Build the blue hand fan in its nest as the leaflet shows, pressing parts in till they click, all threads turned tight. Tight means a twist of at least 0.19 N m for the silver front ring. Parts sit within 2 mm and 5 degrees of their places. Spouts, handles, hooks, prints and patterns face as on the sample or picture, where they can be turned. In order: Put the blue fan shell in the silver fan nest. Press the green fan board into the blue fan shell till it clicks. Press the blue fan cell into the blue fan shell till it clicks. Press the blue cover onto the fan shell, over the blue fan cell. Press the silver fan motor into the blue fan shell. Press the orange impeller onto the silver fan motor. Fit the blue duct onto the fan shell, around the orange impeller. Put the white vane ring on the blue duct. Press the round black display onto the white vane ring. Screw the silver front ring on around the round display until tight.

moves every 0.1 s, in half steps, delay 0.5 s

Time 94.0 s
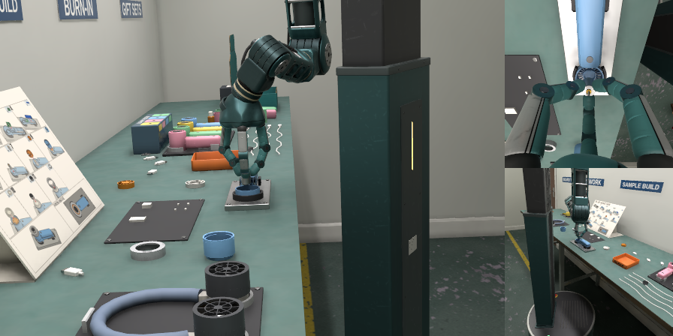C512 R494573594500600499584499446012t500486651i512507652m487507651e533519646

R500518500
R500514500
R500516500
R500516500
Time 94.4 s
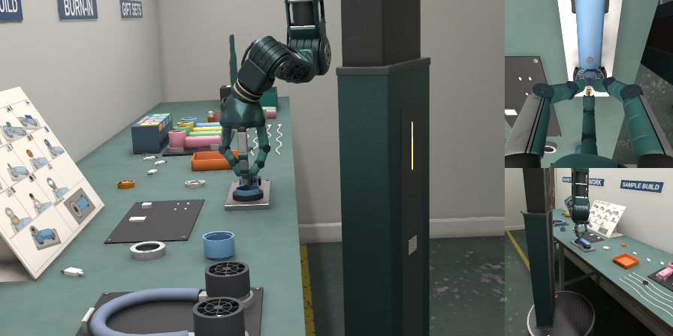C512 R494574594500600500584500446012t500486651i512507652m487507651e533519646

R500518500
R501522502
R501528502
R501526502
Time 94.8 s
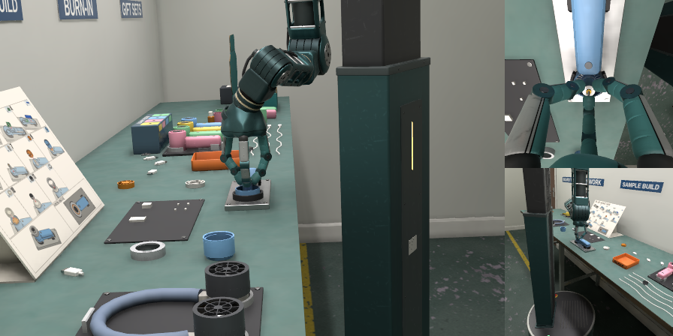C512 R495578594500600500584500446012t500486651i512507651m487507651e533519646

R501526502
hold
hold
R501512502
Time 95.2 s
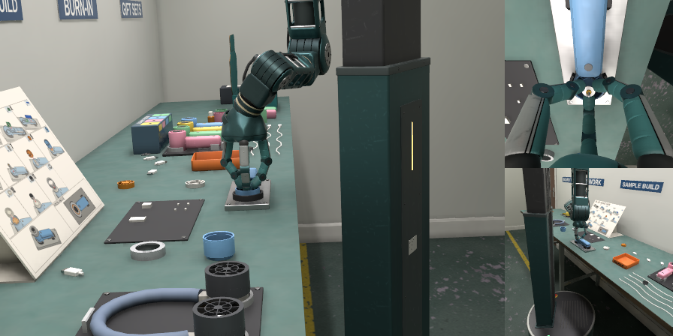C512 R495580594499600500584501446012t500486650i512507651m488507651e533519646

R500500503t500524485i469482476m531482476
R500500503t500509496i488493494m512493494
R501500502t500499500i499500500m501500500
R501500502t500499500i500500499m500500499
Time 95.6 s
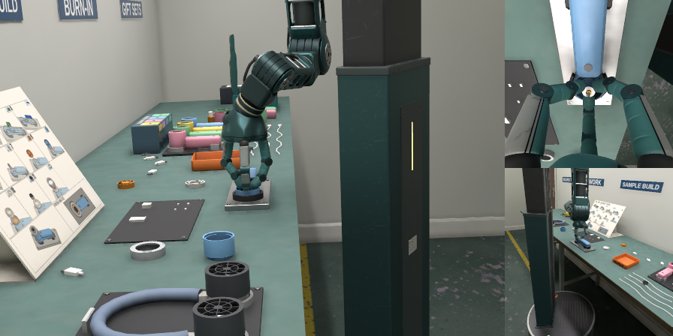C512 R495580594499600500584501446012t500486650i512507650m488507650e533519646

Rt500499499i501500499m499500499
Rt500499499i501501499m499500499
Rt500497499i503502499m498501499
Rt500497500
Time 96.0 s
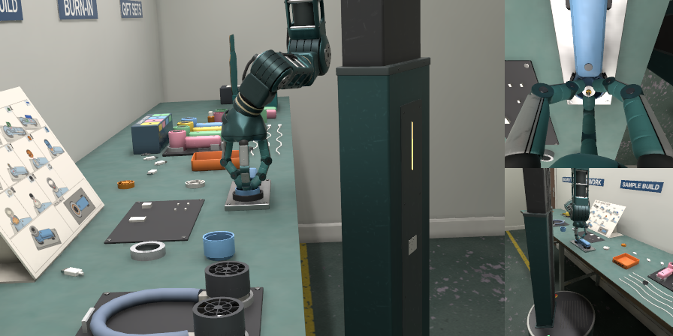C512 R495580594500600500584500446014t500485651i513507652m487508651e533519646

Rt500498500i502501500m498501500
Rt500500501
R500498500
R500482500t500501500m500500501
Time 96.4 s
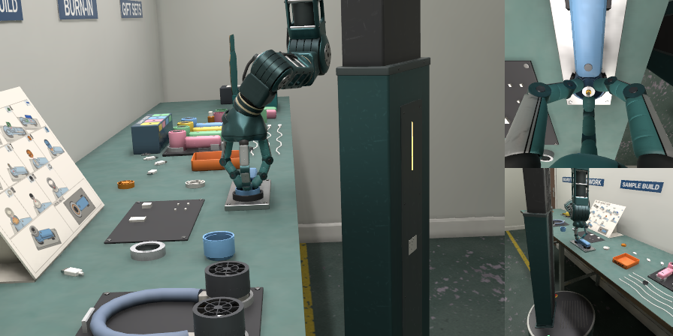C512 R495580594500600500584500446019t500482650i515509651m484509651e533519646

R498466501t500497500i505503501m497502500
R495458504t500489501i510506501m491505501
R485460510t500486502i512507502m488507501
R462470523t500489501
R439480539t500494501
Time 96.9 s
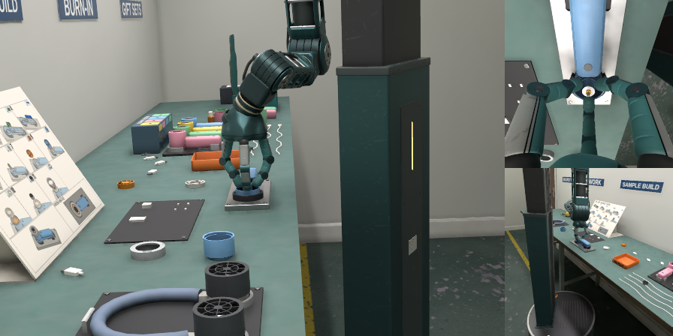C512 R495578594500600500584500446022t500481651i517510651m483510651e533519646

R416492556i503502500
R401498566m499501500
R394504569t500499500
R392508570
